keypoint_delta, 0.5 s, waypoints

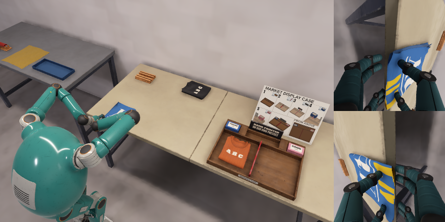R -394 1377 1204, 33 73 59, -35 68 -64, 26, tips 0 -24 145, 12 20 145, -12 19 146. L -497 1378 1255, 33 74 58, 37 -67 65, 34, tips 0 27 146, 12 -24 147, -12 -24 147. Base. Camera 2176, -1 71 71, 100 1 0

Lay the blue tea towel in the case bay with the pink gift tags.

R501495502498504496502496503t500504500i500498501m500497501 L501495502497505494504492507t500495499i500505499m500505499 B500500500
